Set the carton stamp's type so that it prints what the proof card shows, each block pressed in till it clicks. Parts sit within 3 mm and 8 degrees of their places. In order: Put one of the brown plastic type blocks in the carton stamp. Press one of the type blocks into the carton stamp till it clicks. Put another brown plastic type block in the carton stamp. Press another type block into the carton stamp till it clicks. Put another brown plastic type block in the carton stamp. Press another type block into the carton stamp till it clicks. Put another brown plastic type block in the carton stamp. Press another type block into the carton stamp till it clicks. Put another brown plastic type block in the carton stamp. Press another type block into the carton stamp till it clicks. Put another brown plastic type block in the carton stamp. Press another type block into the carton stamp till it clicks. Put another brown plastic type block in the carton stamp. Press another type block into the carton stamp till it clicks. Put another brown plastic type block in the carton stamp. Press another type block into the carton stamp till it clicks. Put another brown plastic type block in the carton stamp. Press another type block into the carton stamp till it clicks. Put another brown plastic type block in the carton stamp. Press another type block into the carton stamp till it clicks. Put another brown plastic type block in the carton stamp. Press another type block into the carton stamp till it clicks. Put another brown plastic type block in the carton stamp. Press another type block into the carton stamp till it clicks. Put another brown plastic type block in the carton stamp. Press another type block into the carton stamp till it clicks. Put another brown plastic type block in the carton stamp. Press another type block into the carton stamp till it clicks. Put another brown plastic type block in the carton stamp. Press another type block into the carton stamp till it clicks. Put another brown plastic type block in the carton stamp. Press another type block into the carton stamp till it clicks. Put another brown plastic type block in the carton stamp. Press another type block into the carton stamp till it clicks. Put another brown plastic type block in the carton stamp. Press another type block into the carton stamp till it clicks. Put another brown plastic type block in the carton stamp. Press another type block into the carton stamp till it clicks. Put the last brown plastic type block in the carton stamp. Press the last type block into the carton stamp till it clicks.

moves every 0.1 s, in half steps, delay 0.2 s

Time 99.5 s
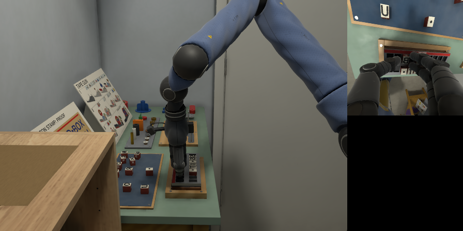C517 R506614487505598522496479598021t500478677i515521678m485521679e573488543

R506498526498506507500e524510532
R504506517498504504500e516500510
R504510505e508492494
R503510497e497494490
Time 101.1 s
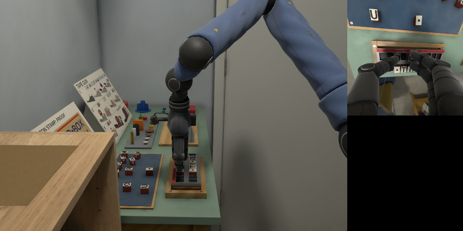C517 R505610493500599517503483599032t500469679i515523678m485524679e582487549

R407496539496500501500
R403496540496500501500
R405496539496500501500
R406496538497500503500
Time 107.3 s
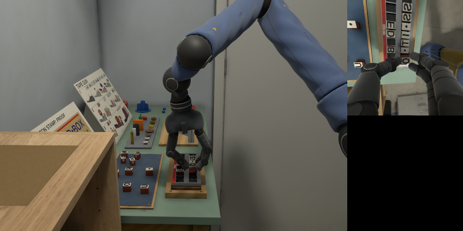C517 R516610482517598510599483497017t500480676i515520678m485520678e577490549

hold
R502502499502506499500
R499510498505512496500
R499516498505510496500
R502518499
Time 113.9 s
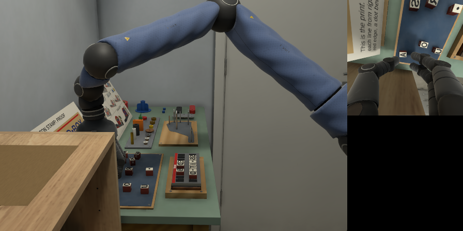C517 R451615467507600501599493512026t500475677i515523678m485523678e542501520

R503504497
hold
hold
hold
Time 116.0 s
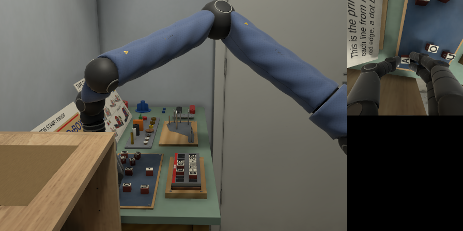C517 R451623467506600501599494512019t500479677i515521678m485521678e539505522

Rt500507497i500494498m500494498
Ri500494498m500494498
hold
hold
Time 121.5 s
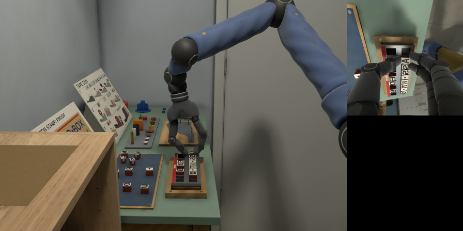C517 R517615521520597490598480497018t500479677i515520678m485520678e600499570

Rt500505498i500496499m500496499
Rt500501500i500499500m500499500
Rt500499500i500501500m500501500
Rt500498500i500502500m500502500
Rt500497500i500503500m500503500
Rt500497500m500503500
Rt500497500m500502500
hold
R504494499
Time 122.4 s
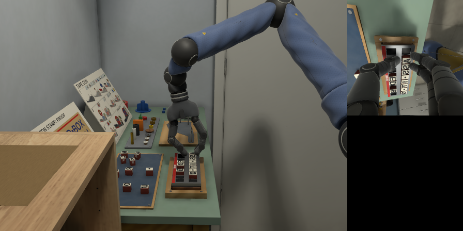C517 R517615521520597490598480497025t500476677i515523678m485523678e600499570

R504484499503500500500t500500499
R509474498507498502500
R522472495510498502500
R536480493513498502500
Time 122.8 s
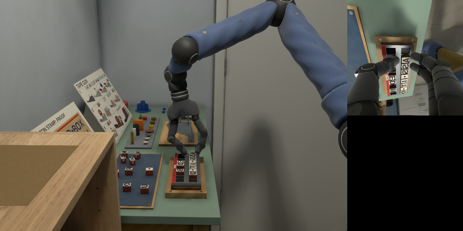C517 R517612521519598492598480497026t500475677i515523678m485523678e601496568

R536492493510498502500
R529502494506500500500
R513510497
R502512499
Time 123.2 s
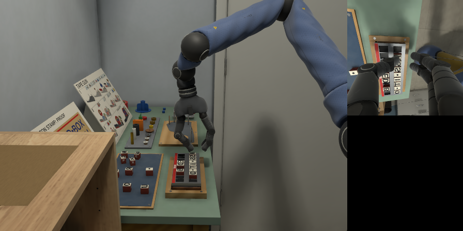C517 R524611520518598499598482496026t500475676i515523678m485523678e605493567

R497512500
R499512498
Rt500496502
R504508499t500494503
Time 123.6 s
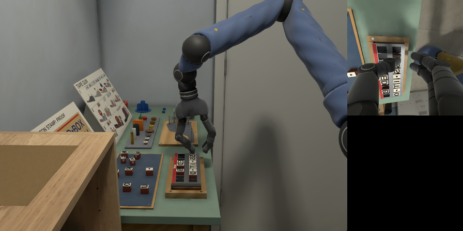C517 R523612520517598499598483496021t500479674i515523678m485523678e604494568

Rt500493504
Rt500492504
Rt500492504
Rt500491504
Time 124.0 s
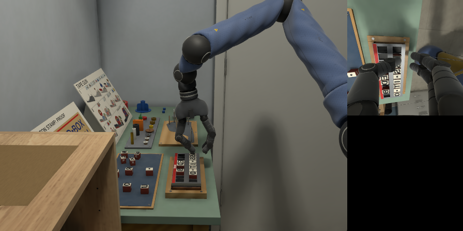C517 R523612520517599499598483496022t500479675i515523678m485523678e604494568

R504504499500498497500t500490504
R503492500
R491480502500498500500t500490504
R465474509500496503500t500492502
R438476516500496503500t500501499
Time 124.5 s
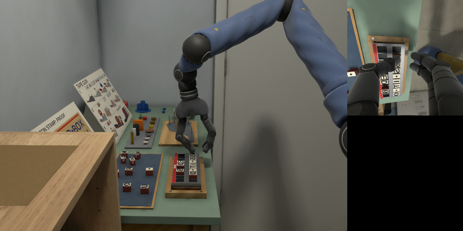C517 R523611520518598499598482497028t500472678i515523678m485523678e605493567

R414486523501496504500t500505498
R403494528501496504500t500506498
R397496530500496506500
R397496530501496507500t500502499
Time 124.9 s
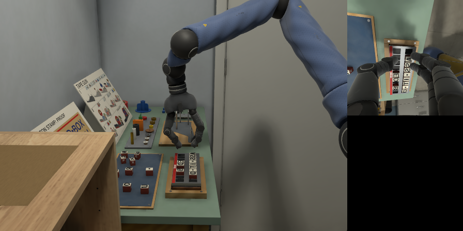C517 R508608524515599500599485500029t500472678i515523678m485523678e594490560

R400496530501494507500
R398494529501494507500
R397496530501496507500
R397498530501496507500
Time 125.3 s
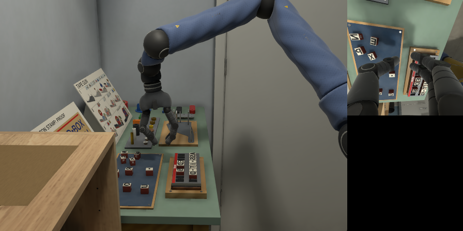C517 R485608531513599500599487504026t500475677i515523678m485523678e580490551

R397504530501496507500
R407512527501496507500
R429526521501496507500
R455532515501496507500
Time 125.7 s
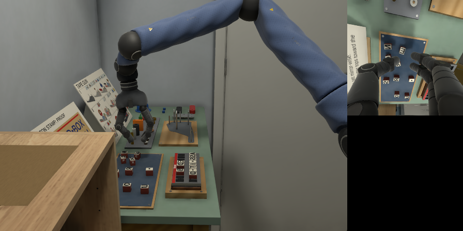C517 R463609537510599500599490507026t500475677i515523678m485523678e564494541

R480526507501496507500
R496516501
R502508499
R502502499
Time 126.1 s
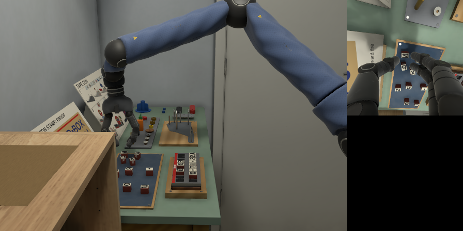C517 R454615540507600500599493509026t500475677i515523678m485523678e559497541

R502500499
hold
hold
hold
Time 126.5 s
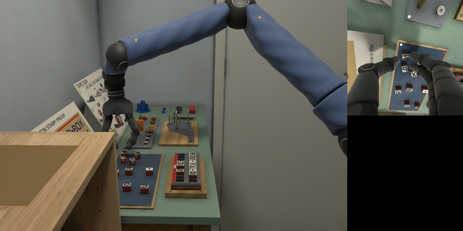C517 R454617540506600501599494510026t500475677i515523678m485523678e560498542

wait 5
R504512499
R507526499
R507528499
R504520499
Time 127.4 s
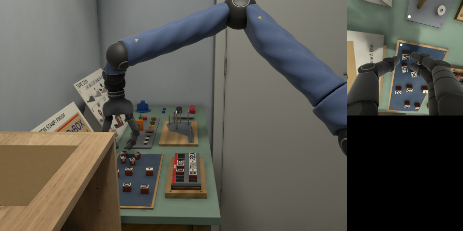C517 R454619540506600501599494510026t500475677i515523678m485523678e559500543

R503512497
R503504497
hold
hold
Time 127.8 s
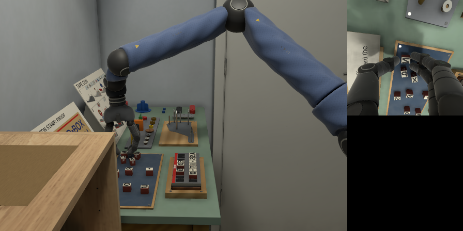C517 R454623540506600501599494510026t500475677i515523678m485523678e559501545

Rt500505500i500495500m500495500
hold
Rt500505500i500495500m500495500
Rt500501499i500499499m500500499
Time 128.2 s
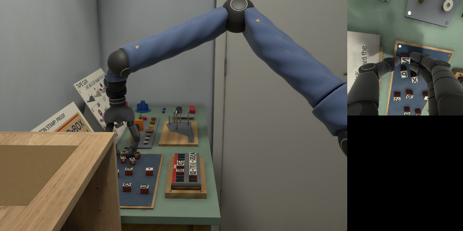C517 R454623540506600501599494510020t500478677i515520678m485520678e559501545

Rt500504498i500497498m500498499
Rt500507497i500495498m500496498
Rt500508497i500494498m500495498
hold
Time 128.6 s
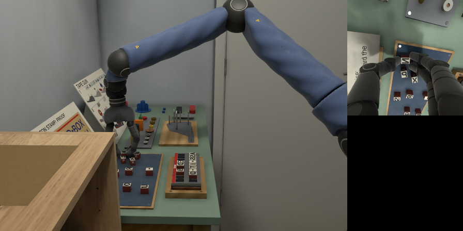C517 R454623540506600501599494510018t500479676i515520678m485520678e559501545

hold
Rt500506498
R503494500m500496499
R503484500
R503470497
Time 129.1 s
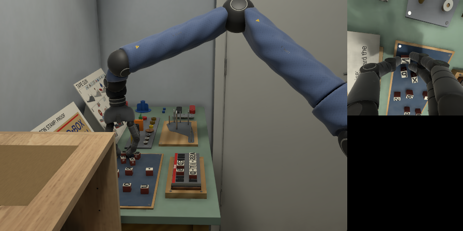C517 R455623540506600501599494510017t500480676i515520678m485519677e559501545

R506448495
R514436488503500500500
R534434466503502497500
R554446443503504497500
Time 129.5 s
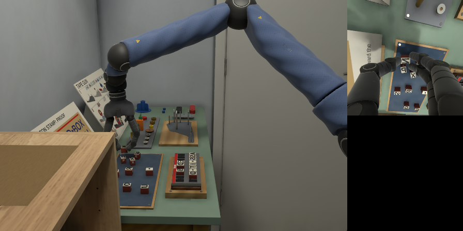C517 R455614539506600501599494510017t500480676i515520678m485519677e562496542

R568466432503504497500
R574484427502504496500
R576494422503504495500
R577498421503504495500
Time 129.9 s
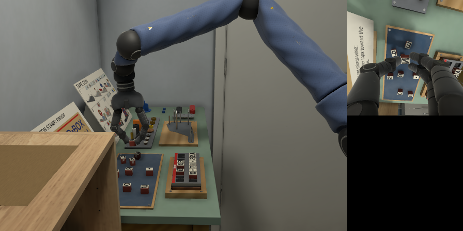C517 R468607526507600503599493507017t500480676i515520678m485519677e571489543

R577498421502504496500
R577498424502504496500
R577498424500504494500
R577498421500502494500
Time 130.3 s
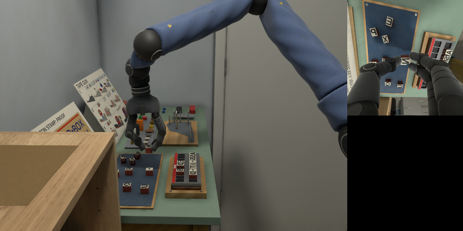C517 R484607509509599506599490504017t500480676i515520678m485519677e577486544

R576498422500504494500
R576498422503504495500
R576498422503504495500
R574498424500504494500e497502500
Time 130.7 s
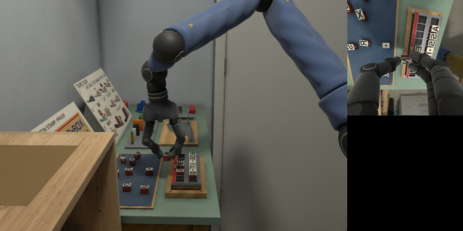C517 R500607493512599508599488501017t500480676i515520678m485519677e580484543

R565500434500504494500
R551502449500504494500
R534506466
R520508480500502497500
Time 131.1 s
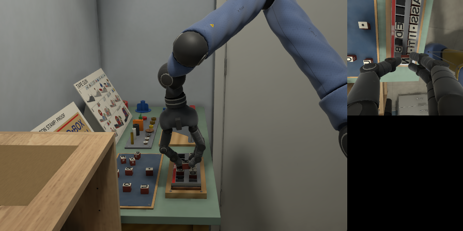C517 R513607480515598510599485498017t500480676i515520678m485519677e580482541

R511506491
R506502495499502498500
R503500497
hold
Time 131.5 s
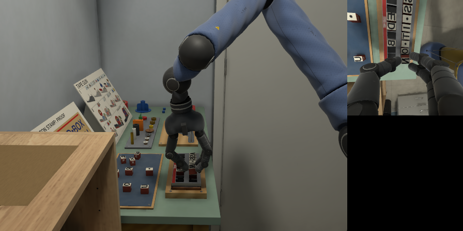C517 R516609477517598510599484497017t500480676i515520678m485519677e579483541

hold
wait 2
R503506497502504499500
R502514496502510499500
R500518497502508499500e476524512
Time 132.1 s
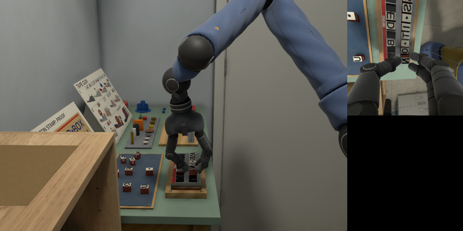C517 R516609477517598509599483496017t500480676i515520678m485519677e578483541

R502520499e476532521
R503516500e477532522
R502508499e480528520
R502504496
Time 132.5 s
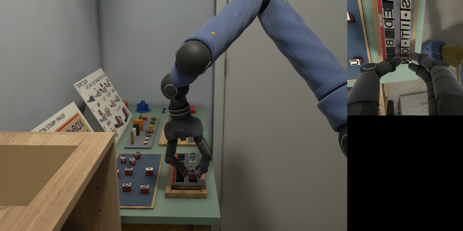C517 R516614477518598509598482492017t500480676i515520678m485519677e574488544

R500502494
R499498496
R500498497
R502500499
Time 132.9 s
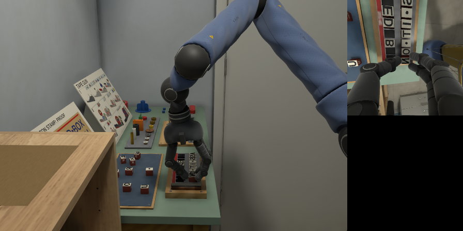C517 R515615476518598509598482492017t500480676i515520678m485519677e572490544

hold
R502498499
hold
Rt500504499i500495499m500497499
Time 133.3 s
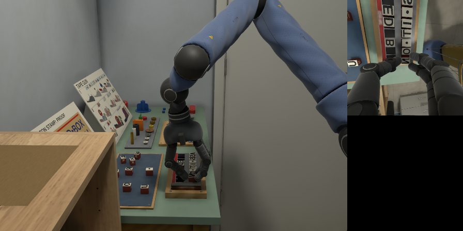C517 R515615476518598509598482492017t500480676i515520678m485519677e572490544

Rt500501500i500498500m500499500
Rt500499500i500501500m500501500
Rt500498500i500502500m500502500
Ri500502500m500502500
hold
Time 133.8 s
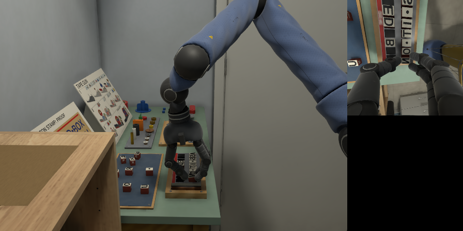C517 R515615476518598509598482492020t500479676i515521678m485520678e572490544

R504494499
R504484499496500501500
R507472499492498499500t500499500
R521472503489496499500m500501500
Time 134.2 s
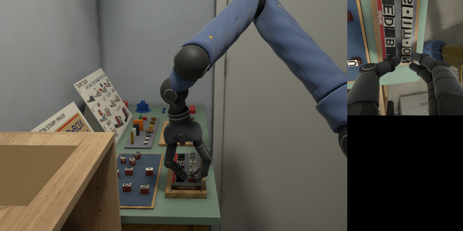C517 R515615476518598509598482492022t500477676i515523678m485522678e573490545

R532478504489496499500t500498500i500501500
R535492504489496499500m500501500
R530502501
R516510500497498500500m500501500
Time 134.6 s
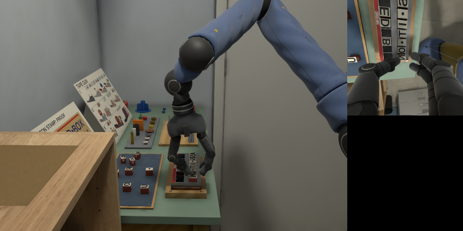C517 R520610477518598501598482496024t500476676i515523678m485523678e580494555

R503512497
R499512498
R500512500
R503512500t500496502
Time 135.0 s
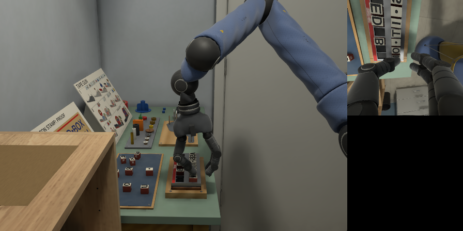C517 R522612477518598499598482497023t500478675i515524678m485523678e580495556

Rt500494503
Rt500493504
hold
R503506500t500492504
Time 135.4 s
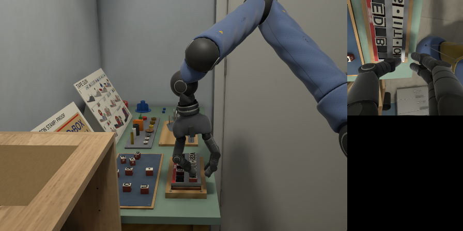C517 R521612477517598499598483497022t500479674i515524678m485524678e580496557

R503494500t500491504
R497482500500500500500t500490504
R472474501
R443472501500500503500t500500499
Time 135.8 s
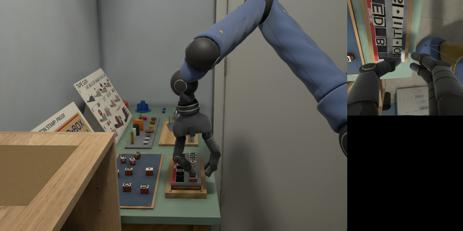C517 R521611477518598499598482497027t500474678i515524678m485524678e581495556

R421482499501500504500t500504498
R409492498502500506500t500505498
R405498499501502507500
R403496501501500507500
